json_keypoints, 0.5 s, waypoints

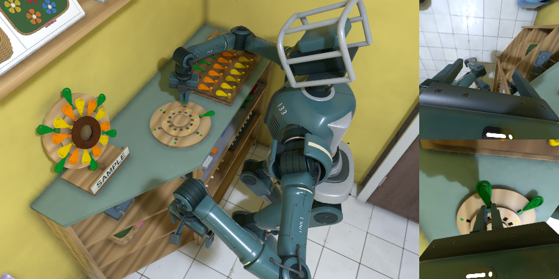R 495 -131 854, 1 1 -100, -100 -9 -1, 10. L 309 445 935, 0 -1 -100, 91 -40 0, 110. Base. Camera 192 827 1840, 12 -61 -78, -97 -23 3
{"right": {"points": [493.6, -132.1, 974.3, 509.5, -129.2, 854.4, 479.7, -131.9, 854.1]}, "left": {"points": [309.4, 445.9, 1054.8, 368.8, 418.5, 935.1, 249.9, 471.0, 934.6]}, "base": [0.0, 0.0, 0.000]}

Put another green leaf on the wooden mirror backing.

{"right": {"points": [491.7, -131.8, 958.3, 502.6, -130.0, 838.4, 482.7, -132.0, 838.2]}, "left": {"points": [308.1, 445.7, 1054.7, 367.7, 418.8, 934.9, 249.1, 471.9, 934.4]}, "base": [-0.4, 0.3, -0.001]}
